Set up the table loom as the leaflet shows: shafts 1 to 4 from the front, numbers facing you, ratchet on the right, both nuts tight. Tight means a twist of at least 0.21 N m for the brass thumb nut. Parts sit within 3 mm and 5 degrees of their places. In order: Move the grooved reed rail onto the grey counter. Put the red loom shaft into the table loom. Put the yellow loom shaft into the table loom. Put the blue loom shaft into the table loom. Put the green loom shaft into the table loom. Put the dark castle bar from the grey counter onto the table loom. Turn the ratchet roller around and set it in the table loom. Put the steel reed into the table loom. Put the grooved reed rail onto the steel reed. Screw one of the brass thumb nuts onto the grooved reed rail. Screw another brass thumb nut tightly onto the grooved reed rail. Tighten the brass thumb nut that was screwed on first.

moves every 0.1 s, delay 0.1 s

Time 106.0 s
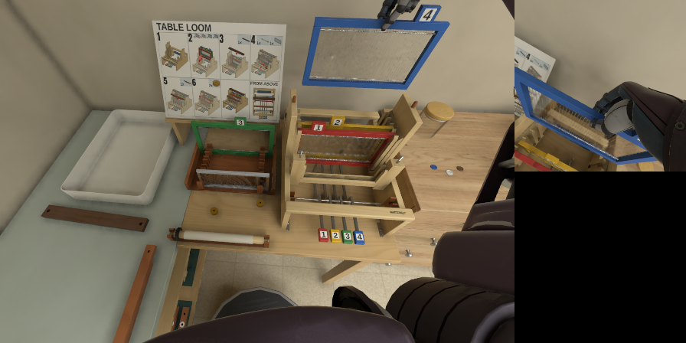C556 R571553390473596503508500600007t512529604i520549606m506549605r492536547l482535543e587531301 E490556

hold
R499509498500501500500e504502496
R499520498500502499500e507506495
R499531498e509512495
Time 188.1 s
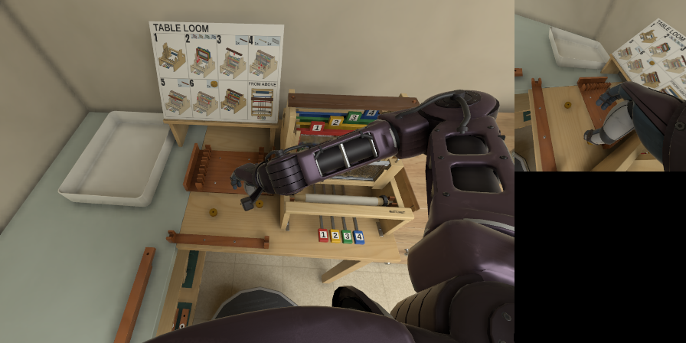C556 R490620316488599490441501581047t513509605i520568606m506569605r492534555l482533550e574556312 E490556

R452522479500490501500e453522512
R453526479500490501500e453526507
R454528480499491501500e456526503
R456530481500491501500e457525499
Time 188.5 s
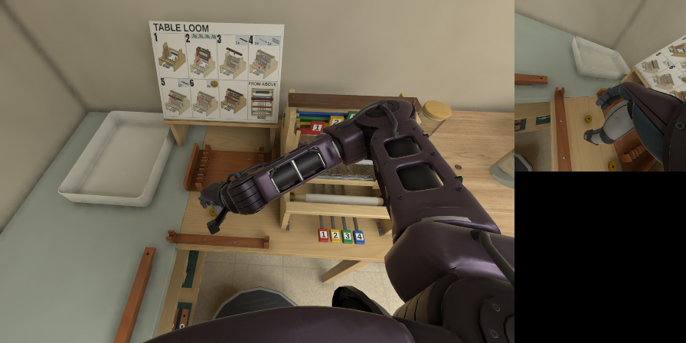C556 R471629308488599488430500571047t513509605i520568606m506569605r492534555l482533550e554565317 E490556

R458531482500491500500
R460531483500492500500
R466528485500493501500
R474522488500495501500
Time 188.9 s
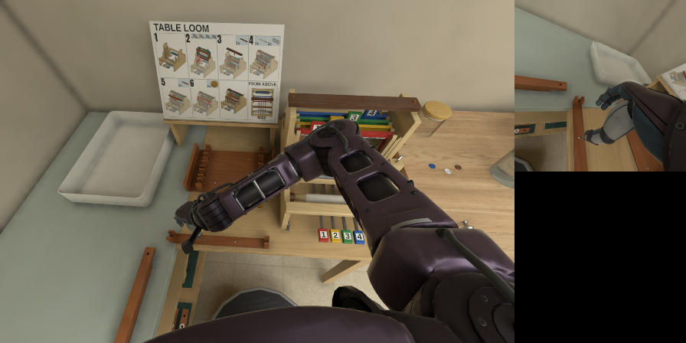C556 R452643299490598486421501561047t513509605i520568606m506569605r492534555l482533550e536575316 E490556

R484513493500497500500
R493505497
hold
hold
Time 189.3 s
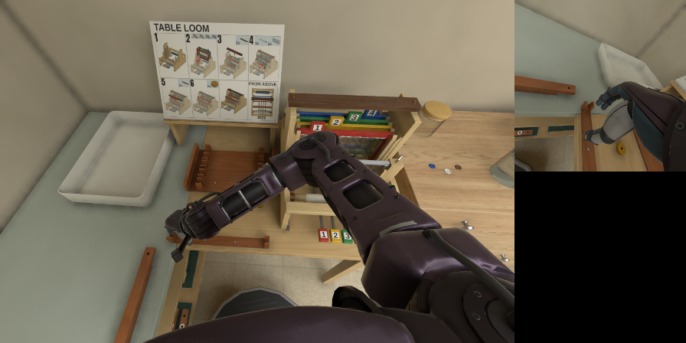C556 R446648297490598485419501558047t513509605i520568606m506569605r492534555l482533550e529580313 E490556

hold
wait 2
R500501499
hold
hold
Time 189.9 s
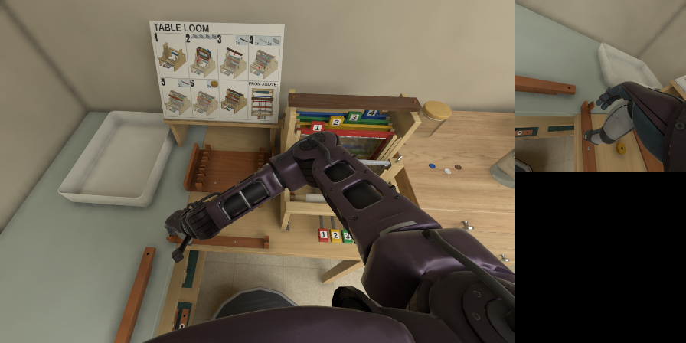C556 R447648297490598485419501558047t513509605i520568606m506569605r492534555l482533550e529580313 E490556

R500500500
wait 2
B500500503
B500500513
B500500527
B500500541
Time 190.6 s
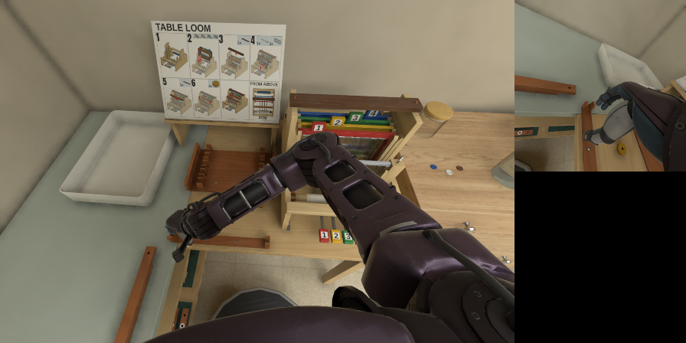C556 R447648297490598485419501558047t513509605i520568606m506569605r492534555l482533550e529580313 E490556

B500501553
B500501563
B500500570
B501500575
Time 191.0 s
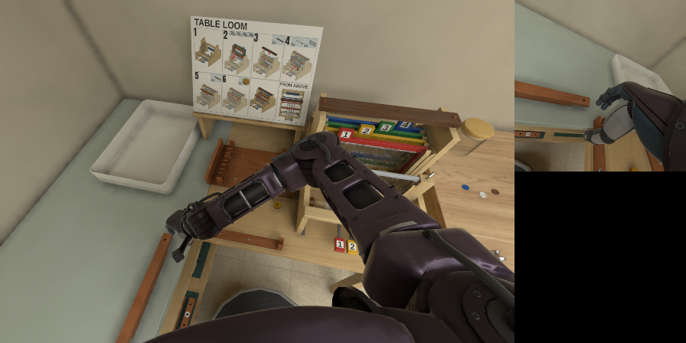C556 R447648297490598485419501558047t513509605i520568606m506569605r492534555l482533550e527580313 E490556

B501501575
B500501575
B500500570
B500500564
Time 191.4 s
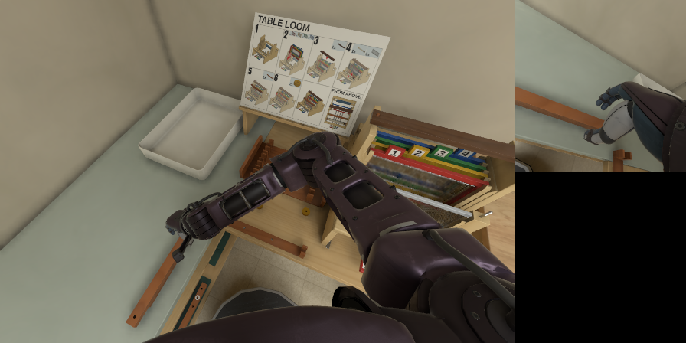C556 R447648297490598485419501558047t513509605i520568606m506569605r492534555l482533550e526580313 E490556

B500500554
B500501542
B500500529
B500500514
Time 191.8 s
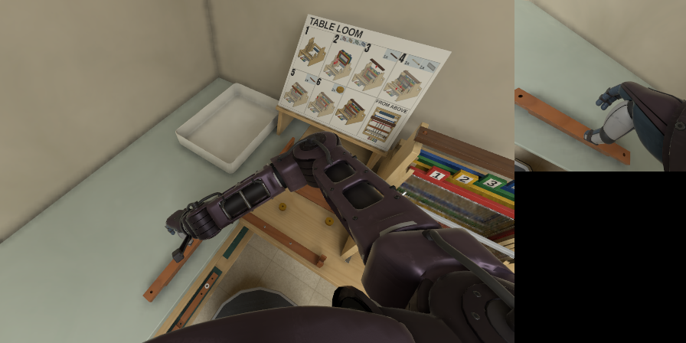C556 R447648297490598485419501558047t513509605i520568606m506569605r492534555l482533550e529580313 E490556

hold
hold
hold
hold
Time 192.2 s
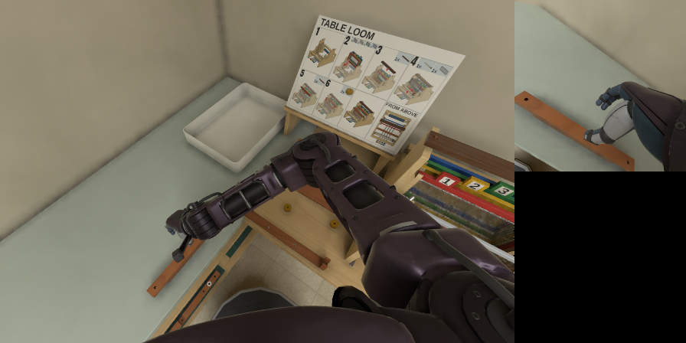C556 R447648297490598485419501558047t513509605i520568606m506569605r492534555l482533550e529580313 E490556

R499489499
R500482499
R501495499
R501517499501500500500
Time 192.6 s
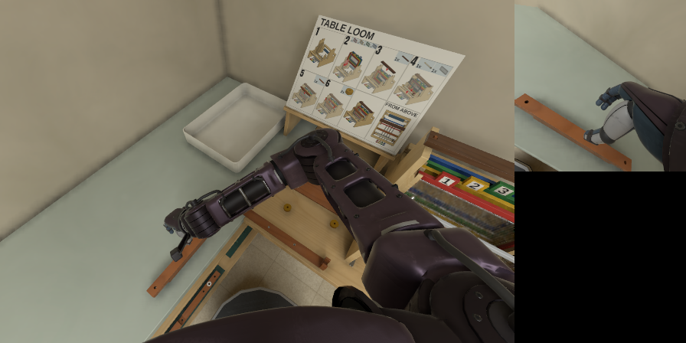C556 R447646297490598485419500558047t513509605i520568606m506569605r492534555l482533550e530578314 E490556

R500537499e498522489
R500545499e497526485
R500540499e497524486
R500530499e498518488
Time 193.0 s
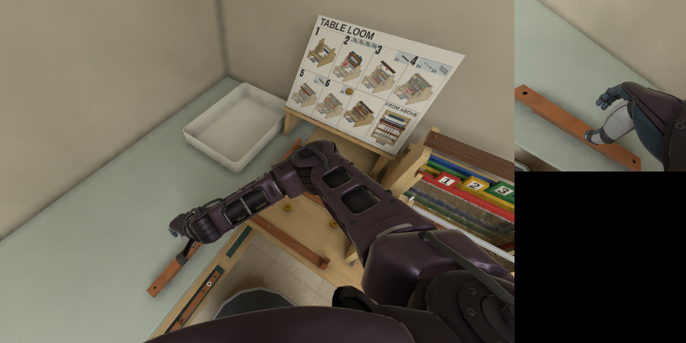C556 R447656297490599486419500558047t513509605i520568606m506569605r492534555l482533550e529585310 E490556

R499519500e498512492
R500511500e499507495
R500506500e500504497
R500504499e500502498
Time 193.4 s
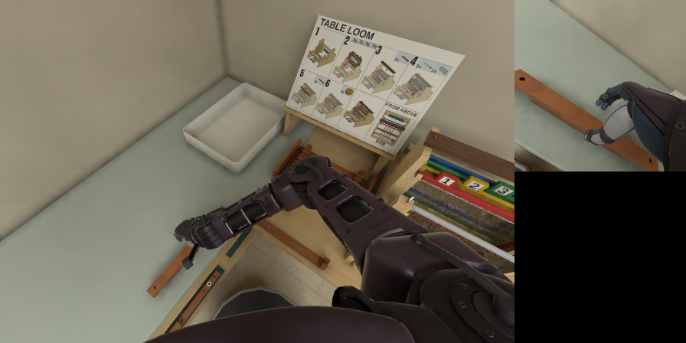C556 R447666297490599486419500558047t513509605i520568606m506569605r492534555l482533550e528591307 E490556

hold
R499500499
hold
hold
hold
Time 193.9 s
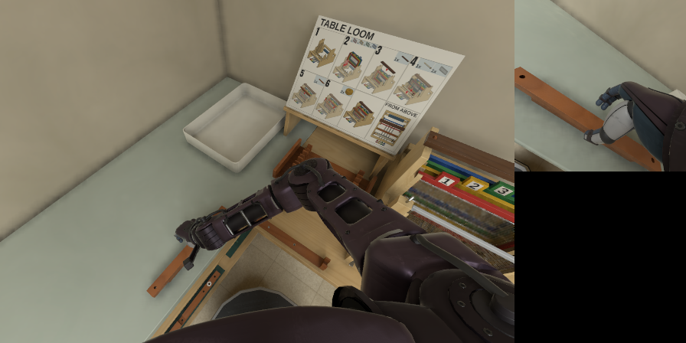C556 R447667297490599486419500558047t513509605i520568606m506569605r492534555l482533550e528591306 E490556

R499508498t500505500i500495500m500495500
R499515498
R500517498t500505500i500495500m500495500
R500514499t500504500i500495500m500495500
